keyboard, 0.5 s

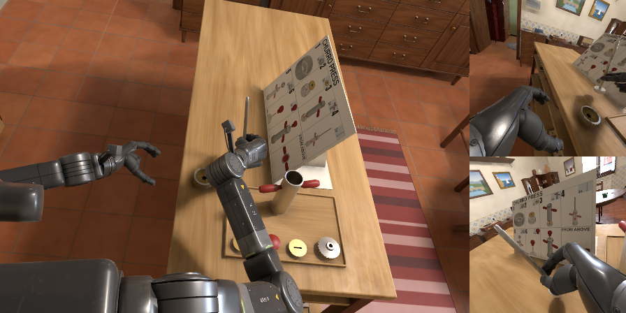R 167 787 692, -14 57 81, 98 -6 21, 3, tips 15 37 124, 22 55 126, 9 55 125, -10 43 56, -22 42 51. L -86 838 599, 76 64 3, 4 0 -100, 82, tips 15 2 124, 23 -95 126, 6 -95 125, -10 -40 66, -21 -39 60. Base. Camera 888, 13 78 62, 99 -17 0

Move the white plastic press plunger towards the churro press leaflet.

R> d7 f19 w15 i12 e10 j4 x3
